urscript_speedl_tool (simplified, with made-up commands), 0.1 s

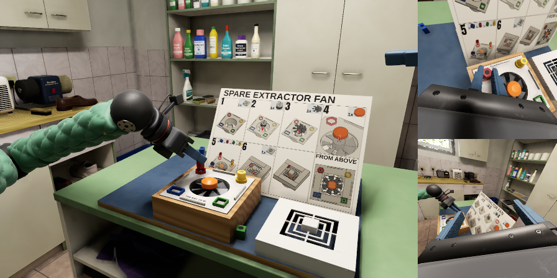R 322 -2 455, -54 7 84, 77 -37 52, 110. L -31 264 640, 63 67 39, 52 0 -85, 18. Camera 1263, -1 32 95, 100 2 0

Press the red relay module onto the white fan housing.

right: speedl(in_tool([0.000, 0.000, 0.001, 0.00, 0.00, 0.00]), a=5)
right: rq_move(0)
left: speedl(in_tool([0.000, 0.000, 0.000, 0.00, 0.00, 0.00]), a=5)
left: rq_move(255)
